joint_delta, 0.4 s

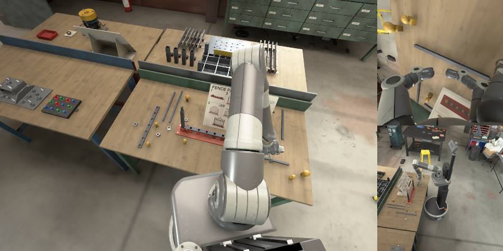R joints 16 67 -30 120 -13 -15 -81, 313 -394 96, -7 -41 -91, 24 88 -41, 24, tips 0 -25 158, 30 124 157, 0 22 160, -30 125 157. Torso joints 957. Base. Head -10 58. Camera 8 144 1051, 52 -9 -85, -17 -98 0

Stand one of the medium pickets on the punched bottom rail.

R490485525483598630605499t500500500m500500500r500500500 B500500500
